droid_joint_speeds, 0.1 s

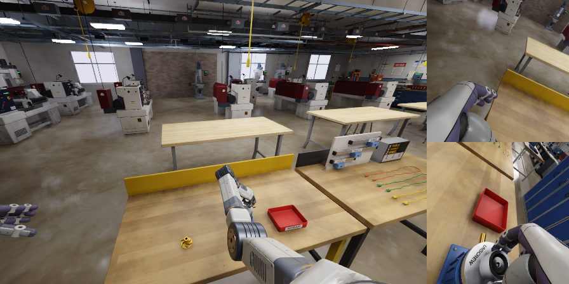R joints 49 14 26 45 -49 -98 93, 565 -555 1007, 0 0 -100, -59 -81 0, 40, tips 15 18 124, 24 74 125, 6 74 125, -10 40 66, -22 39 60. L joints 43 18 -3 107 48 -92 60, 612 144 1314, 9 -81 -58, -97 -20 14, 96, tips 15 12 123, 21 -106 124, 4 -106 125, -13 -107 122, -28 -104 102. Torso joints 897. Base. Camera 126 -53 1643, 75 -53 -40, -57 -82 0

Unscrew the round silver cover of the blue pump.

[-0.21, -0.04, -0.06, 0.38, 0.10, 0.11, -0.45, 0.65, 0.000, -0.015, 0.000, 0.000, 0.000, 0.000, 0.000, 0.000, 0.000, 0.000, 0.000, 0.000, 0.000, 0.000, 0.000, 0.00, 0.00, 0.00, 0.00, 0.00, 0.00, 0.00, 0.00, 0.000, 0.000, 0.000, 0.000, 0.000, 0.000, 0.000, 0.000, 0.000, 0.000, 0.000, 0.000, 0.000, 0.000, 0.000, 0.000, 0.000, 0.000, 0.00]
